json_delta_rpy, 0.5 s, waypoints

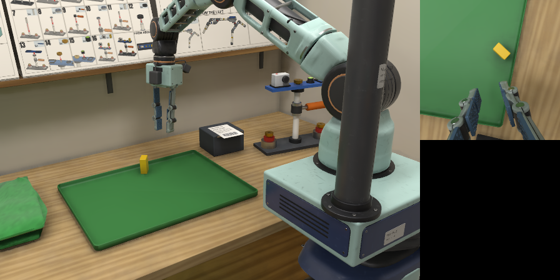R 654 102 150, -4 9 -99, 91 42 0, 34. Base. Camera -452 617 568, 79 -49 -36, -53 -85 -2

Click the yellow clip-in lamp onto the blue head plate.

{"arm": {"position": {"x": 12.6, "y": 71.9, "z": -67.7}, "rotation": {"roll": 0.5, "pitch": -0.2, "yaw": 32.4}}, "base": {"forward": 0.0, "left": -0.2, "turn_left": 0.0}}
